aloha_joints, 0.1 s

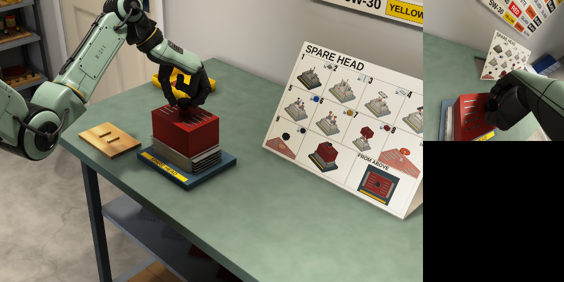R joints -7 30 90 -31 -97 48, 719 -16 184, 0 0 -100, 63 -78 0, 31, tips 19 31 148, 31 81 150, 8 81 149, -14 52 68. Torso joints 752. Base. Camera -168 -759 785, 68 51 -53, 59 -80 0
[-0.123, 0.527, 1.573, -0.543, -1.700, 0.830, 0.27, 0.019, 0.031, 0.148, 0.031, 0.081, 0.150, 0.008, 0.081, 0.149, -0.014, 0.052, 0.068, 0.752, 0.000, 0.000, 0.000]

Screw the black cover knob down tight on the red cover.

[-0.060, 0.468, 1.672, -0.351, -1.585, 0.497, 0.34, 0.019, 0.028, 0.148, 0.031, 0.086, 0.150, 0.008, 0.087, 0.149, -0.014, 0.051, 0.072, 0.752, 0.000, 0.000, 0.000]
